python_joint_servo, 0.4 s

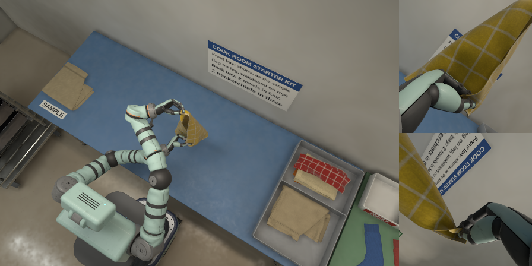R joints 130 19 -94 52 86 -135 44, 582 -96 610, 7 -100 4, 100 8 2, 0, tips 13 41 103, 20 45 106, 4 35 103. L joints 55 8 -38 101 8 -60 149, 544 -135 365, 37 -93 0, -93 -37 1, 0, tips 13 -34 105, 19 -41 105, 4 -34 103. Torso joints 287. Base. Camera 203 -425 1707, 28 19 -94, 51 -86 -2
right.servo_j([2.269, 0.332, -1.635, 0.907, 1.509, -2.352, 0.766])
right.gripper.move(0.000)
right.move_thumb(0.013, 0.041, 0.103)
right.move_index(0.020, 0.045, 0.106)
right.move_middle(0.004, 0.035, 0.103)
left.servo_j([0.952, 0.133, -0.665, 1.771, 0.136, -1.054, 2.594])
left.gripper.move(0.000)
left.move_thumb(0.013, -0.034, 0.105)
left.move_index(0.019, -0.041, 0.105)
left.move_middle(0.004, -0.034, 0.103)
torso.move(0.287)
base.move(0.000, 0.000, 0.000)

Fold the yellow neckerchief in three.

right.servo_j([2.273, 0.395, -1.589, 0.971, 1.553, -2.336, 0.793])
right.move_thumb(0.018, 0.070, 0.084)
right.move_index(0.014, 0.017, 0.091)
right.move_middle(0.005, 0.028, 0.098)
left.servo_j([0.954, 0.172, -0.648, 1.838, 0.245, -1.147, 2.556])
left.move_thumb(0.018, -0.071, 0.083)
left.move_index(0.014, -0.017, 0.090)
left.move_middle(0.005, -0.026, 0.097)
